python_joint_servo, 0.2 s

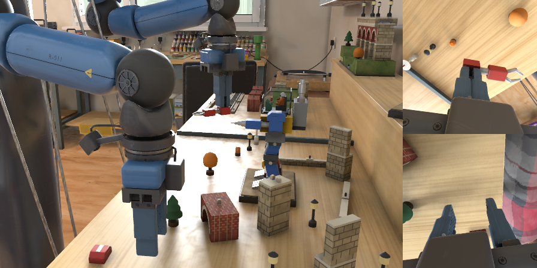R joints 16 -20 102 0 -82 -20, 293 -278 840, 0 -1 -100, 8 -100 1, 46. L joints -11 -17 119 0 -101 -41, 323 169 944, 1 0 -100, -79 -61 -1, 5. Torso joints 832. Base. Camera 461 -747 1138, -19 94 -29, 98 20 0
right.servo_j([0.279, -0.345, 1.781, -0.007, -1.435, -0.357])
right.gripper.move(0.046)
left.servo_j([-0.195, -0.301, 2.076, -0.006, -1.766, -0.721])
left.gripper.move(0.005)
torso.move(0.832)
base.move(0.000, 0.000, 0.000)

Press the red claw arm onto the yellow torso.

left.servo_j([-0.256, -0.179, 2.098, 0.003, -1.906, -0.817])
left.gripper.move(0.000)
